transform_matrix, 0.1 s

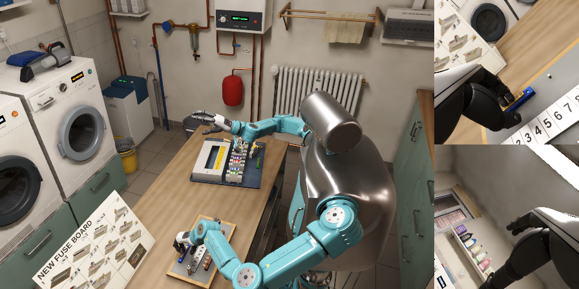R 526 -257 1295, 97 -11 -22, 25 32 92, 96, tips 15 -12 123, 21 106 124, 4 106 125. L 548 86 903, 3 -2 -100, -96 26 -3, 22, tips 15 -28 125, 21 -64 125, 4 -65 125. Base. Camera 304 875 2014, 11 -81 -58, -99 -11 -3
right matrix: 0.034 0.246 0.969 0.526 0.941 0.319 -0.114 -0.257 -0.337 0.915 -0.221 1.295; gripper: 0.096; thumb: 0.015 -0.012 0.123; index: 0.021 0.106 0.124; middle: 0.004 0.106 0.125
left matrix: -0.264 -0.964 0.026 0.548 -0.964 0.263 -0.018 0.086 0.010 -0.030 -1.000 0.903; gripper: 0.022; thumb: 0.015 -0.028 0.125; index: 0.021 -0.064 0.125; middle: 0.004 -0.065 0.125
base: 0.000 0.000 0.000

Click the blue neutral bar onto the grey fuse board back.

right matrix: 0.033 0.247 0.968 0.529 0.941 0.319 -0.114 -0.257 -0.337 0.915 -0.222 1.294
left matrix: -0.264 -0.965 0.001 0.544 -0.965 0.264 -0.004 0.088 0.003 -0.002 -1.000 0.888; gripper: 0.024; thumb: 0.015 -0.027 0.124; index: 0.021 -0.068 0.126; middle: 0.004 -0.067 0.126
